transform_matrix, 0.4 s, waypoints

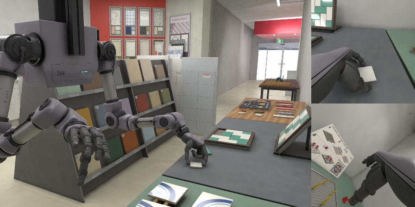R 546 -352 225, 56 -56 -61, 69 -8 72, 96, tips 15 -12 123, 26 105 124, 5 106 125, -16 106 122, -40 102 103. L 538 259 15, 24 -52 -82, -86 -51 7, 36, tips 16 -12 124, 24 -81 126, 5 -44 74, -11 -40 66, -27 -38 59. Base. Camera 946 -717 467, -53 83 -18, 84 54 1
right matrix: 0.451 0.691 0.565 0.546 0.827 -0.085 -0.556 -0.352 -0.336 0.718 -0.610 0.225; gripper: 0.096; thumb: 0.015 -0.012 0.123; index: 0.026 0.105 0.124; middle: 0.005 0.106 0.125; ring: -0.016 0.106 0.122; little: -0.040 0.102 0.103
left matrix: 0.455 -0.857 0.243 0.538 -0.685 -0.511 -0.519 0.259 0.569 0.070 -0.819 0.015; gripper: 0.036; thumb: 0.016 -0.012 0.124; index: 0.024 -0.081 0.126; middle: 0.005 -0.044 0.074; ring: -0.011 -0.040 0.066; little: -0.027 -0.038 0.059
base: 0.000 0.000 0.000

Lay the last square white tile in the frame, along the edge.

right matrix: 0.450 0.691 0.565 0.546 0.827 -0.085 -0.556 -0.352 -0.336 0.718 -0.610 0.224
left matrix: 0.456 -0.856 0.243 0.538 -0.685 -0.512 -0.519 0.257 0.569 0.070 -0.820 0.011; gripper: 0.025; thumb: 0.015 -0.017 0.124; index: 0.023 -0.071 0.126; little: -0.027 -0.038 0.060
